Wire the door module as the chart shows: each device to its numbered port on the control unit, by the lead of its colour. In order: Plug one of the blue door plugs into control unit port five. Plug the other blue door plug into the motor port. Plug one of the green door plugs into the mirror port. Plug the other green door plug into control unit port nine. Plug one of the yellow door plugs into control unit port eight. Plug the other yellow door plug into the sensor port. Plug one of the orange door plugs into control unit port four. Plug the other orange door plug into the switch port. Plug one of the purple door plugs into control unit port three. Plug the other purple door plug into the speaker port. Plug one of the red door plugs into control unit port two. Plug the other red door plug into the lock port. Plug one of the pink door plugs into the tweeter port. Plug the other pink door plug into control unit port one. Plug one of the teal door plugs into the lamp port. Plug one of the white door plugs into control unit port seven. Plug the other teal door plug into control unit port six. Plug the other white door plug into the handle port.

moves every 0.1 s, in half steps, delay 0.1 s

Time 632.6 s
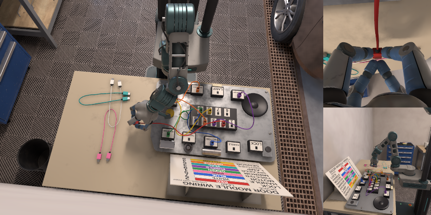C568 R472742333448584484430448451012t500479656i523500657m500510650r491500650e516642395

R548380494440526481500
R567388488443518477500e507528641
R586404484451506476500e501534615
R601424480461496475500e497536585
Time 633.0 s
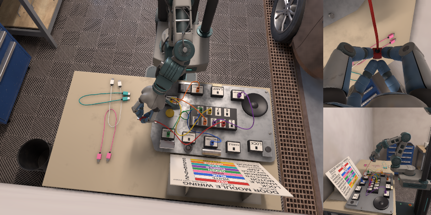C568 R483721331456580460418446482012t500479656i523500657m500510650r491500650e518645420

R616446476472486473500e492530558
R624464472480478472500
R625480470490470472500
R624492472498462472500
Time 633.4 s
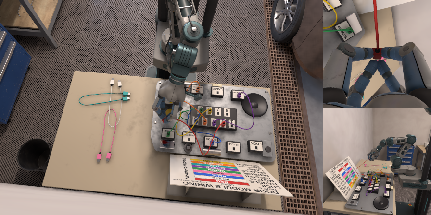C568 R507711325476577441411459481012t500479656i523500657m500510650r491500650e517651433

R614496472501452474500
R605498475503446475500
R609500476498454472500
R623502473496466468500t500517492i471500483
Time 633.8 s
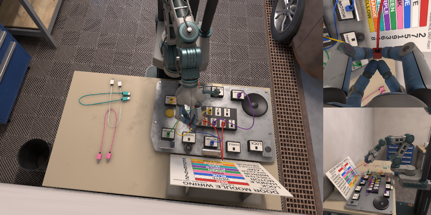C568 R531710319510579440416474452012t500479656i523500657m500510650r491500650e513649430

R631502472498478464500
R633502470503484463500
R631508469517482465500
R631516469528480470500
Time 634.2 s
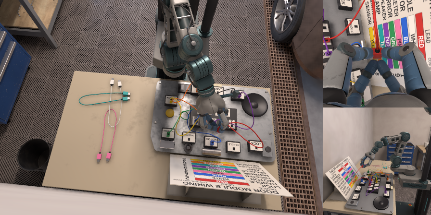C568 R559710313537574444420495440012t500479657i523500657m500510650r491500650e513644418

R626530468534478475500
R621546469538478480500
R607570472539482486500
R590590475538484490500
